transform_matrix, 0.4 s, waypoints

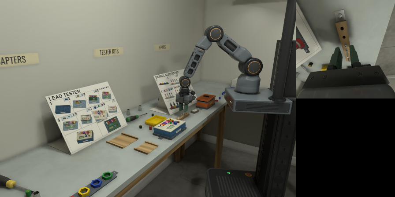R 465 58 62, 0 0 -100, -89 45 0, 24. Base. Camera 479 1469 540, 15 -95 -28, -99 -16 -1
matrix: -0.451 -0.893 0.001 0.465 -0.893 0.451 0.002 0.058 -0.003 0.000 -1.000 0.062; gripper: 0.024
base: 0.000 0.000 0.000

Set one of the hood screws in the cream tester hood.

matrix: -0.454 -0.891 0.001 0.463 -0.891 0.454 0.000 0.056 -0.001 -0.001 -1.000 0.039
